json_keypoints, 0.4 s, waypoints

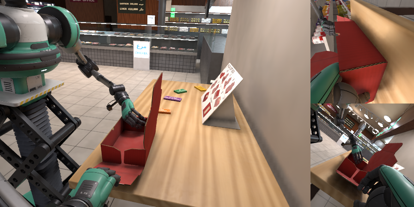R 458 -324 81, -3 55 -83, -3 83 55, 21, tips 15 29 124, 21 64 125, 4 65 125, -12 65 122, -27 67 109. L 458 108 38, 79 3 -61, -4 100 0, 4, tips 17 -38 124, 21 -56 124, 4 -57 124, -12 -57 121, -27 -57 109. Base. Camera 649 -660 487, -15 91 -39, 98 18 4
{"right": {"points": [460.7, -389.9, 180.9, 458.1, -340.7, 69.6, 456.9, -306.7, 92.1], "thumb": [15.2, 28.6, 124.2], "index": [20.8, 64.0, 125.0], "middle": [4.2, 64.7, 125.1], "ring": [-12.1, 64.7, 121.6], "little": [-27.4, 67.5, 109.4]}, "left": {"points": [362.5, 104.2, 111.1, 457.5, 119.6, 38.4, 458.4, 95.9, 38.4], "thumb": [17.2, -37.8, 123.6], "index": [20.9, -56.3, 124.3], "middle": [4.0, -56.9, 124.2], "ring": [-12.0, -57.4, 120.9], "little": [-27.4, -56.7, 108.7]}, "base": [0.0, 0.0, 0.000]}

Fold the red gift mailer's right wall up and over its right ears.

{"right": {"points": [448.1, -374.3, 142.9, 446.9, -325.2, 31.5, 446.6, -290.9, 54.2], "thumb": [15.0, 28.1, 124.2], "index": [20.2, 64.6, 124.8], "middle": [4.2, 64.1, 125.3], "ring": [-12.1, 64.4, 121.8]}, "left": {"points": [359.6, 105.9, 98.2, 456.8, 119.5, 28.4, 457.5, 99.5, 28.3], "thumb": [19.4, -67.0, 108.9], "index": [20.0, -42.4, 118.3], "middle": [4.4, -50.2, 121.4], "ring": [-11.7, -55.0, 120.1], "little": [-27.1, -55.5, 108.3]}}
